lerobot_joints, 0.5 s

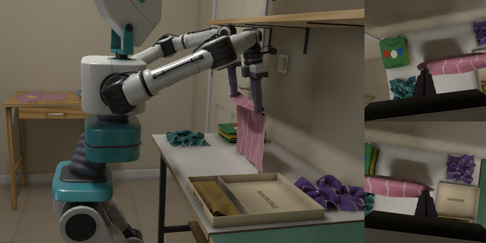R joints 117 14 -99 67 -75 91 -127, 570 -70 257, 20 0 -98, -1 -100 0, 2. L joints 116 29 -96 74 102 -95 43, 571 180 271, 20 0 -98, -2 -100 0, 2. Torso joints 304. Base. Camera -30 -1318 513, 23 94 -23, 97 -23 5
{"right_j1.pos": 116.6, "right_j2.pos": 13.6, "right_j3.pos": -99.2, "right_j4.pos": 67.1, "right_j5.pos": -74.7, "right_j6.pos": 90.7, "right_j7.pos": -126.9, "right_grip.pos": 1, "left_j1.pos": 116.1, "left_j2.pos": 29.4, "left_j3.pos": -95.8, "left_j4.pos": 74.0, "left_j5.pos": 101.8, "left_j6.pos": -94.7, "left_j7.pos": 43.5, "left_grip.pos": 2, "t1.pos": 304.3, "forward.pos": 0.0, "left.pos": 0.0, "turn_left.pos": 0.0}

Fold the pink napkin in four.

{"right_j1.pos": 116.2, "right_j2.pos": 18.2, "right_j3.pos": -99.6, "right_j4.pos": 79.6, "right_j5.pos": -75.6, "right_j6.pos": 87.9, "right_j7.pos": -119.3, "right_grip.pos": 0, "left_j1.pos": 116.0, "left_j2.pos": 34.8, "left_j3.pos": -96.2, "left_j4.pos": 86.2, "left_j5.pos": 101.4, "left_j6.pos": -92.6, "left_j7.pos": 50.5, "left_grip.pos": 0, "t1.pos": 303.5, "forward.pos": 0.2, "left.pos": 0.0, "turn_left.pos": 0.0}
